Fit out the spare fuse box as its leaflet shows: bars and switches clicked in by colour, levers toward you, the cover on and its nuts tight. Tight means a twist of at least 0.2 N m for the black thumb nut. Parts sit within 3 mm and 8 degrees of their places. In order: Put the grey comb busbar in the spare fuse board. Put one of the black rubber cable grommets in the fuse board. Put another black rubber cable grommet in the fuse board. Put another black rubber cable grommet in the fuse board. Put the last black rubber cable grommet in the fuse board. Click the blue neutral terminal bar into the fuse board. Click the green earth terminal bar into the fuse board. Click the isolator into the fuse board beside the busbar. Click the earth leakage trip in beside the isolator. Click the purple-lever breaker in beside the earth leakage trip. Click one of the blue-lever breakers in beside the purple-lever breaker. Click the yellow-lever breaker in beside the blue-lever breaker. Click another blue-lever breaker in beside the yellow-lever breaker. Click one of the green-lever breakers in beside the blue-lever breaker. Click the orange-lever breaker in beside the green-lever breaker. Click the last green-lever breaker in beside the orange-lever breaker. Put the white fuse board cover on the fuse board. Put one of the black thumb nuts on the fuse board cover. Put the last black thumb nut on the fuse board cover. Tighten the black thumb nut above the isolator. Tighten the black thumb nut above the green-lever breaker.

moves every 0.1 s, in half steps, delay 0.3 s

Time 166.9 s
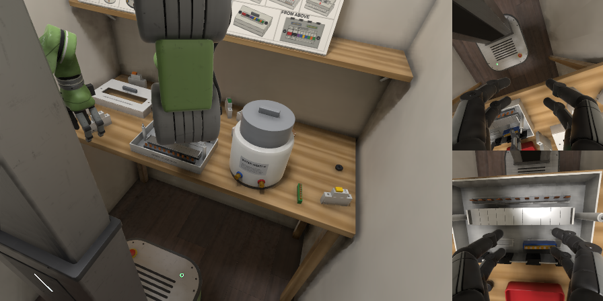C543 R468653437508599491406511534079t519453647i518548647m482548647r482452647e483594369 L407633406500600500426500567057t518537646i518464647m482463647r482537646e377585338

R500526500
R502532498m500501501
R505532495497500496500m500505502
Rm500504503
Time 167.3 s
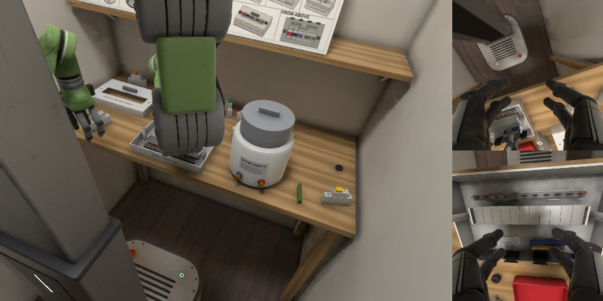C543 R469655437510599497407511534079t519453647i518548647m482545645r482452647e483596365 L407632406500600500426500567057t518537646i518464647m482463647r482537646e377585338

R507512495m500503503
R507496495m500502503
R506494497m500502503
Rm500503502
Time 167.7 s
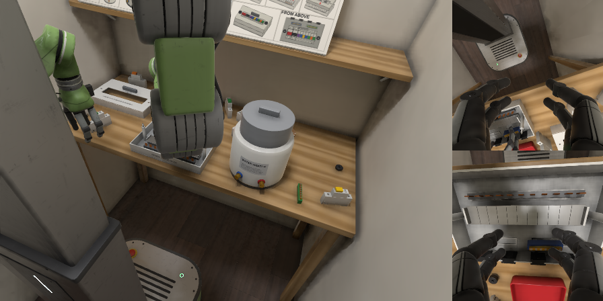C543 R469656437509600499406509534079t519453647i518548647m482545645r482452647e484596364 L407633406500600500426500567057t518537646i518464647m482463647r482537646e377585337

Rm500504502
Rm500504500
Rm500505499
R500508498m500504497
